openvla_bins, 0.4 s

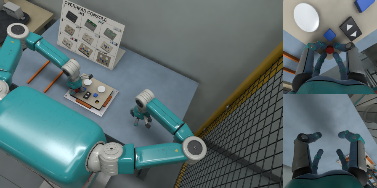R -7 127 1150, -11 49 87, -88 -45 14, 59, tips 0 -36 123, 37 0 123, 0 36 123, -36 0 123. L -369 -23 1258, -12 48 87, 88 45 -13, 27, tips 0 20 123, 20 0 123, 0 -20 123, -21 0 123. Base. Camera 1166, 12 -49 -86

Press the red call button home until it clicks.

128 128 128 128 128 128 121 128 128 128 128 128 128 128 128 128 128 128 128 129 123 120 128 128 128 47 128 126 128 125 128 128 128 131 128 131 128 128 128 128 128
